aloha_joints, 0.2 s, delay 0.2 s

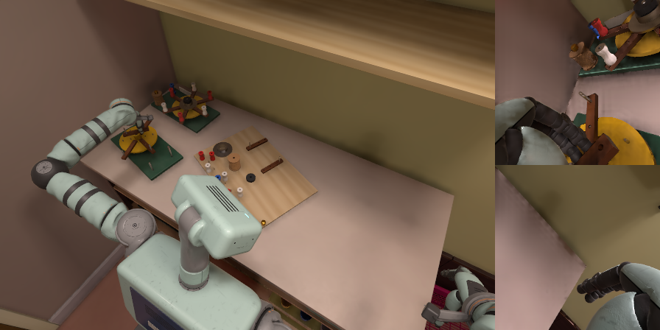R joints -66 89 134 104 156 -123 59, 324 -456 332, 0 0 -100, 100 0 0, 81, tips 13 -10 103, 18 89 104, 3 90 105. L joints 109 122 -90 103 99 -83 84, 468 601 122, 0 0 -100, -63 -78 0, 13, tips 13 -27 104, 20 -52 105, 5 -52 105. Torso joints 112. Base. Camera 25 -220 919, 51 35 -79, 53 -84 -3
[1.898, 2.128, -1.565, 1.789, 1.722, -1.444, 1.465, 0.16, 0.013, -0.027, 0.104, 0.020, -0.052, 0.105, 0.005, -0.052, 0.105, -1.154, 1.546, 2.330, 1.807, 2.715, -2.153, 1.024, 1.00, 0.013, -0.010, 0.103, 0.018, 0.089, 0.104, 0.003, 0.090, 0.105, 0.112, 0.000, 0.000, 0.000]

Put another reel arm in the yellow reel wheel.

[1.936, 2.217, -1.718, 1.623, 1.733, -1.210, 1.086, 0.00, 0.014, -0.038, 0.101, 0.019, -0.047, 0.104, 0.005, -0.046, 0.103, -1.152, 1.547, 2.323, 1.808, 2.710, -2.148, 1.022, 1.00, 0.013, -0.010, 0.103, 0.018, 0.089, 0.104, 0.003, 0.090, 0.105, 0.112, 0.000, 0.000, 0.000]
